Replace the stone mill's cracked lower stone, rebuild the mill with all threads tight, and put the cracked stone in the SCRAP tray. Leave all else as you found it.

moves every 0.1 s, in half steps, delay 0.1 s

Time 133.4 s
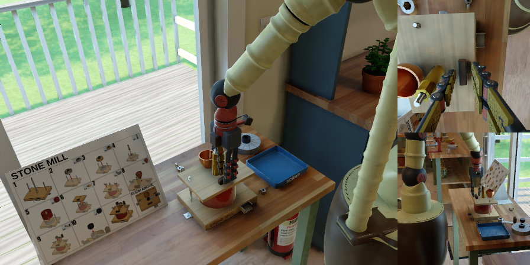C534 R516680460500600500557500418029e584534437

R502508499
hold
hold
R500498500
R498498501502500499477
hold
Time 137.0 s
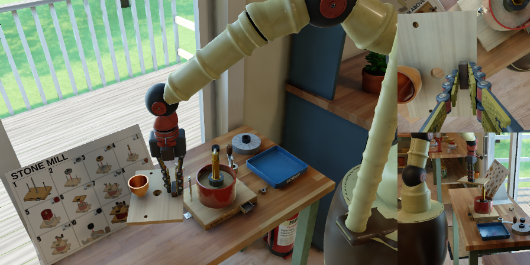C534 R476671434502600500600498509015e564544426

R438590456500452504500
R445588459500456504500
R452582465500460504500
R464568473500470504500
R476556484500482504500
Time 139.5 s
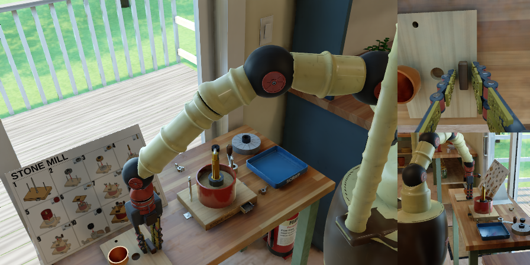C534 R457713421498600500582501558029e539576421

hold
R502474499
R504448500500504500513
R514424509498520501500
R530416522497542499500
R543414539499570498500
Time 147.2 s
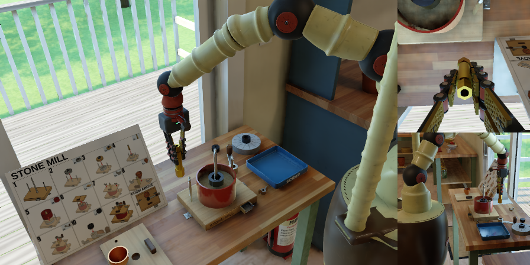C534 R476686491501600499418500443022e557558455

R498522501
R502506499
hold
hold
hold
R501506497
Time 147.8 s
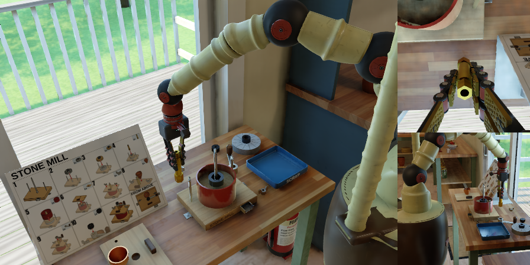C534 R475693492500600500418500443022e554563457

R502518499
R504522499500498500500
R502514499
R502508499
R504508499501500502520
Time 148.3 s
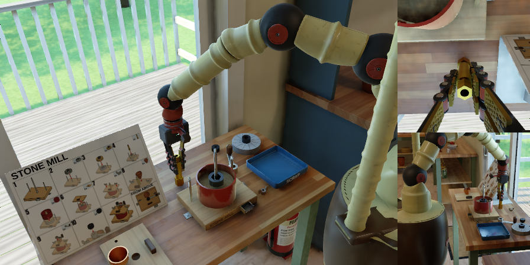C534 R475698492500600500419500442022e553566458

hold
hold
hold
hold
hold
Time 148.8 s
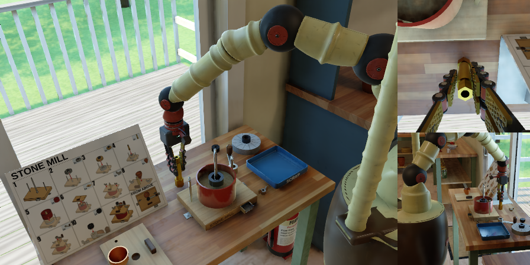C534 R475700493499600500419499442027e552566458

hold
hold
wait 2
R501486497
R501472497
R502452499
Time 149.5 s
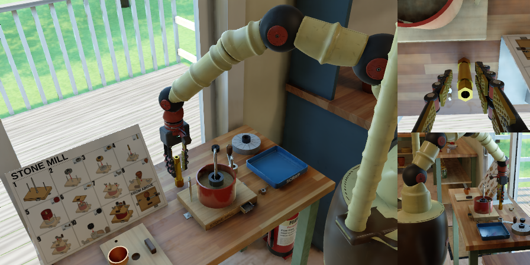C534 R475700492500600500419499442042e552566458

R504438499
R504424499
R507420495499500498526
R524410484
R548406468
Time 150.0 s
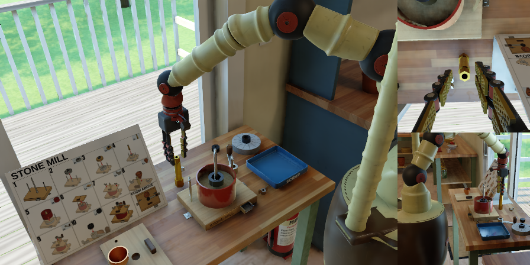C534 R475684492499600500419499442042e557557455

R572410453
R586422445
R584438446
R572448453499502498500
R563460458
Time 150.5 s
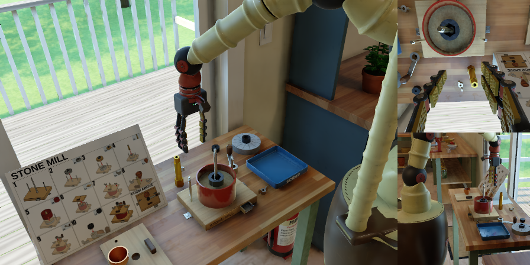C534 R493663481499600500419499442068e576538446

R560468461
R556490463
R550514468
R531544479
R510564494
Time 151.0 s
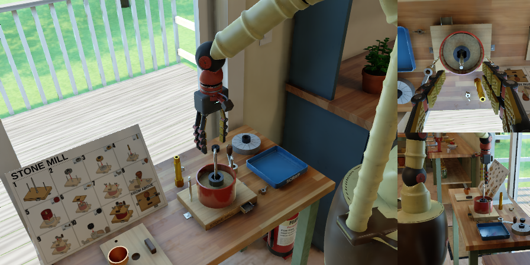C534 R508659471499600500418500443068e588530439

R502574499
R502574499
R504572499
R506572498
R504566499
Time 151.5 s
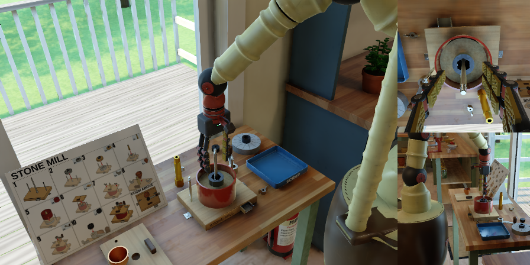C534 R508676471501600499418500443068e580537442

R504558499
R502540499
R501524497
R503510497
hold
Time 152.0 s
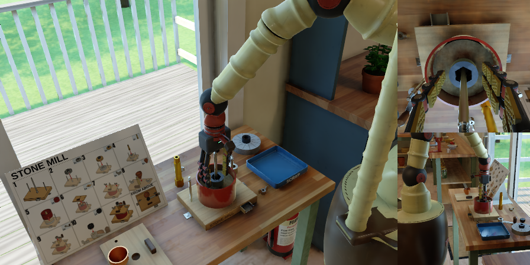C534 R508692471500600500418500443068e573544445

hold
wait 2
R502496499
R503494501502500499472
hold
hold
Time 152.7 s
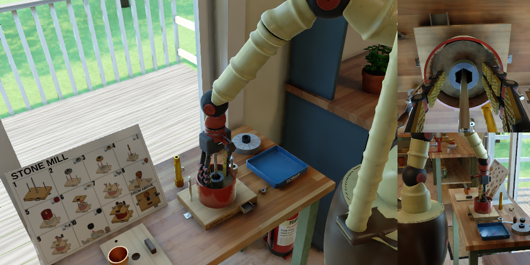C534 R509693471500600500418500442068e573544445

hold
hold
hold
hold
hold
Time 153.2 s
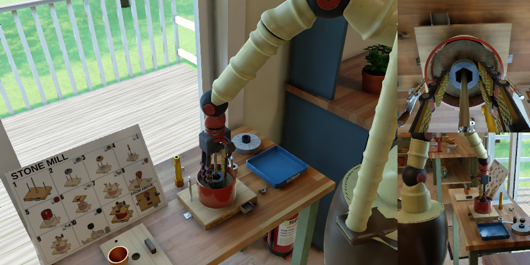C534 R509692471500600500418501443051e573544445

hold
hold
R504496499
R504482499
R504466499
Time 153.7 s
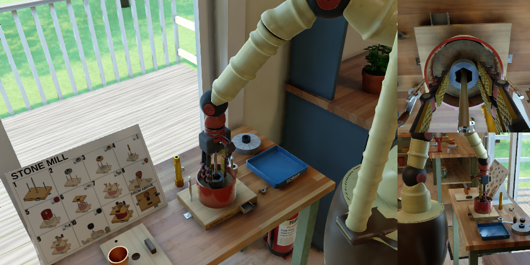C534 R509692471500600500418501443051e573544445

R500446500501500502500
R501436497
R503426497
R501424497
R498418501
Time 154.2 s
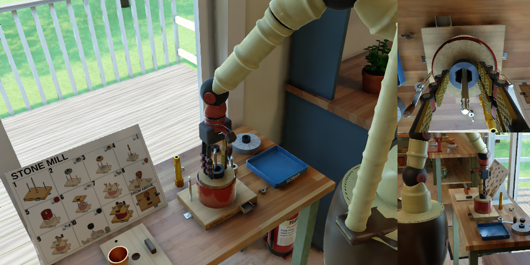C534 R509681471500600500418500443050e579538442

R500412500
R500400500
R503398497
R501398497
R499402496
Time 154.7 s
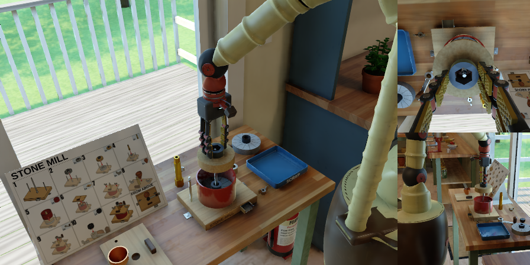C534 R509662471500600500418500443050e589529438

R490416485
R481434469
R470462452
R463488439
R457510429
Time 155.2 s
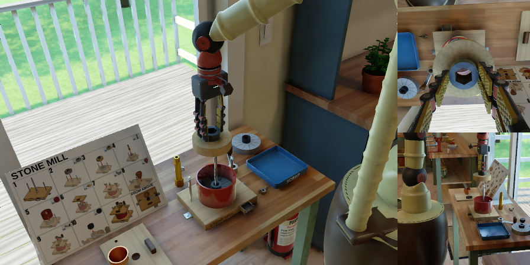C534 R505642465500600501418501443050e594525434

R454528426
R458556433
R465582443
R471598447
R469600448
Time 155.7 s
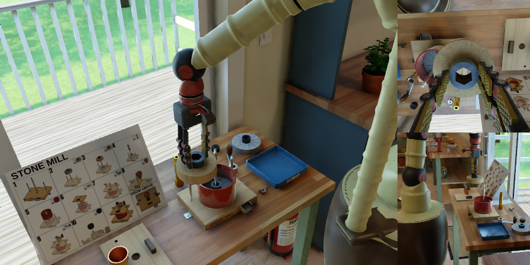C534 R493656447500600501418501443050e582531430

R469600448
R471600447
R473596453
R478588459
R485574472
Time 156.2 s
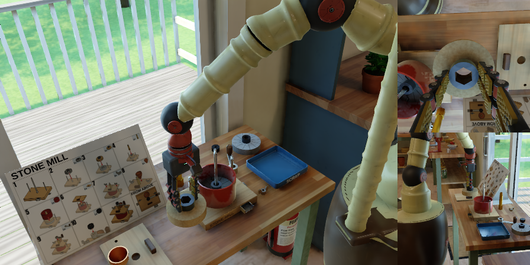C534 R484684434501600501418501443050e564546426

R491558482
R496538491
R500522496
R502504499
hold
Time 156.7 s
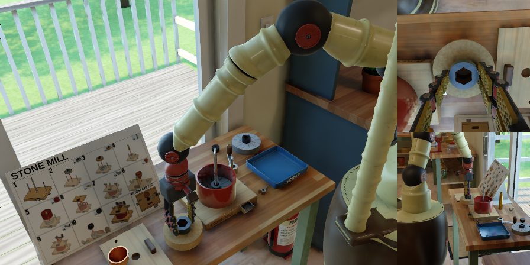C534 R481701429500600501418501443050e555555425

R502490499
hold
hold
hold
R504502499
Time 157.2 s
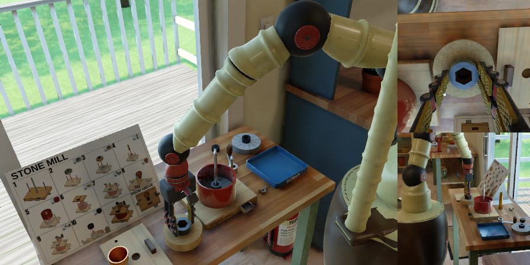C534 R481701429500600501418500443050e555556425

R504512499
R504518499
R500512500
R502506499
R502506499499500503517
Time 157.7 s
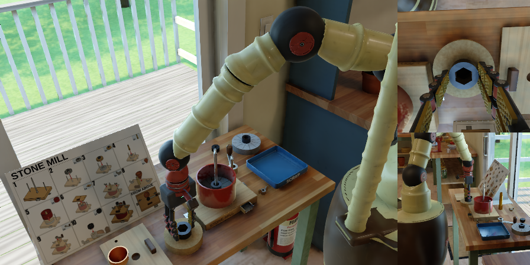C534 R481706430500600501418501443050e553559425

R504502499
hold
hold
hold
hold
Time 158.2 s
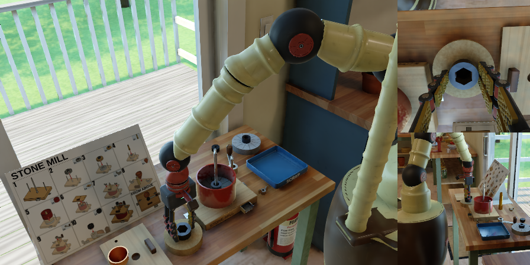C534 R481707430500600500418500442056e552560425

R504498499500500500500
hold
hold
hold
R504478499
R504456500500498500482
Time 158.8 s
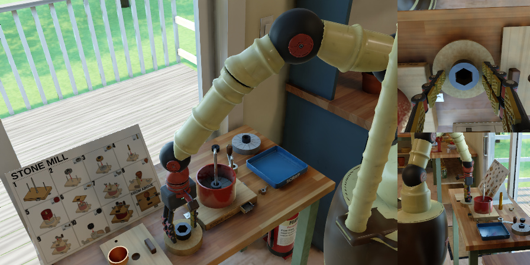C534 R481707430500600500418500442068e552560425

R508428510499496498500
R517412521499492496500
R526398539497484493500
R538392554495478487500
R543390565492474486500
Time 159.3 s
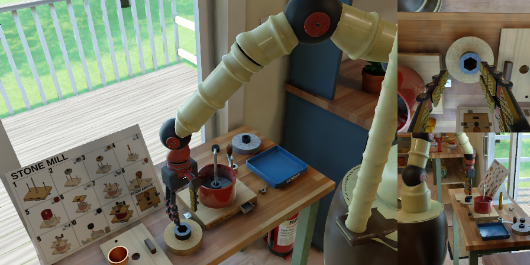C534 R484689434502600499422501437054e561549427

R544392569492474486500
R546394568492474486500
R545396566493472488500
R546412568493472488500
R548432567492472486500
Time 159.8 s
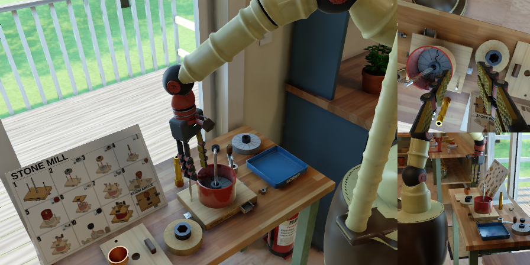C534 R495662451513599494440503420050e573537435

R546460568490474485500
R543484565490474487500
R536516554492480490500
R528540538495486493500
R518560519498492494500
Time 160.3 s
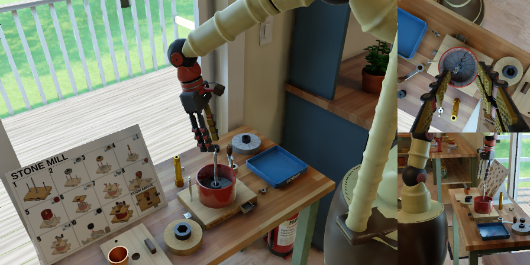C534 R506654468525596489460500409050e575536443

R506568504
R502574499
R504574499
R504572499
R504570499
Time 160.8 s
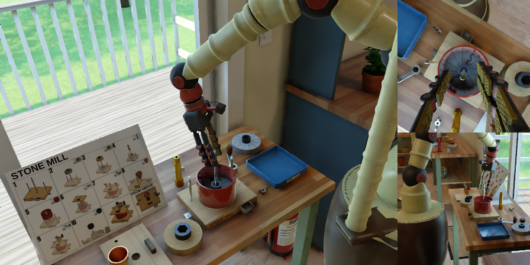C534 R508673471528595489463500407050e567545447

R502572499
R502570499
R504566499
R504556499
R502540499
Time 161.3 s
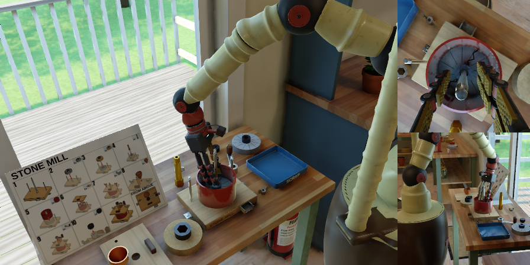C534 R508691471528595489463500407050e560555450

R504524499
R502508499
hold
hold
hold
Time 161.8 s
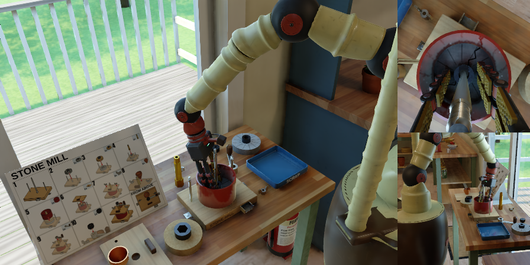C534 R508699471528595489463500407050e558558451

R503496497501500502473
hold
hold
R502496499
hold
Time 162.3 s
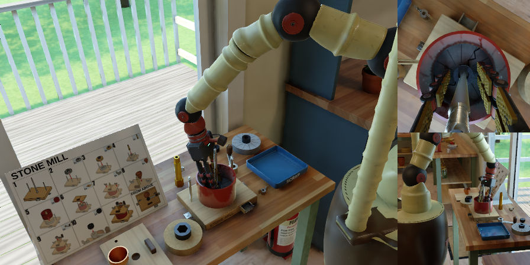C534 R508699471527596489463500407050e558558451

hold
hold
hold
hold
hold
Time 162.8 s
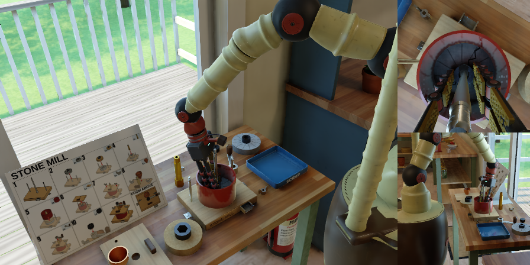C534 R508699471527596489463500407035e558558451

hold
hold
hold
R502482499
R502464499
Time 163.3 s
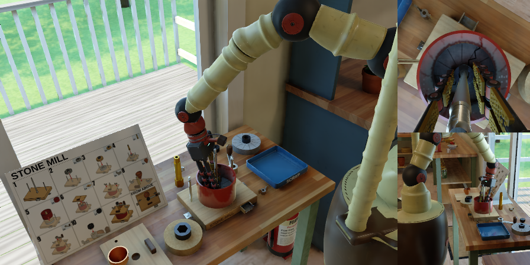C534 R508699471527596489463500407034e558558451

R502444499500500500500
R503434497
R501432497
R500428500
R500428500
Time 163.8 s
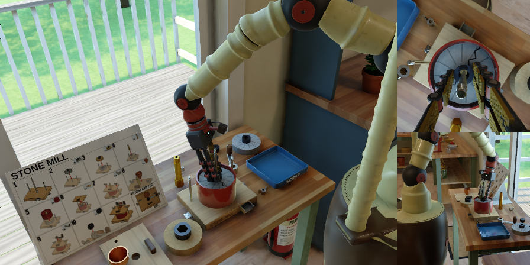C534 R508687471527596489463500407034e563551449

R502430499
R504422499
R502410499
R500400500
R501398497
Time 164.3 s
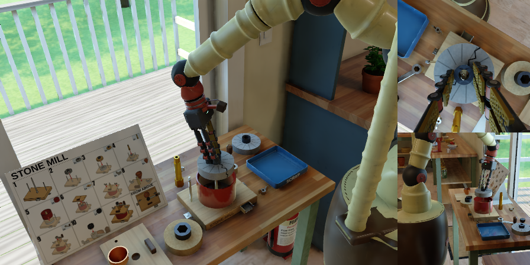C534 R508670471527596489463500407034e570542446

R501396497
R501400502
R499416520
R495436541
R491466564
